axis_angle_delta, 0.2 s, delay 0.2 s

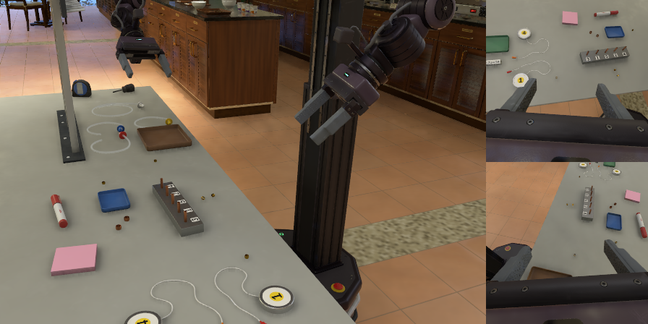R 455 -105 232, -8 81 -58, 98 18 12, 110. L 343 524 257, 66 -23 -71, -29 -96 4, 90. Camera 816 1170 531, -42 -81 -40, -89 46 2

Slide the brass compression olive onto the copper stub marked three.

right position: 0.0 0.0 0.0; rotation: 0.67 -0.73 -0.12 0.1
left position: 4.3 -0.6 -5.7; rotation: 0.00 0.57 0.82 16.5; gripper: 2.4
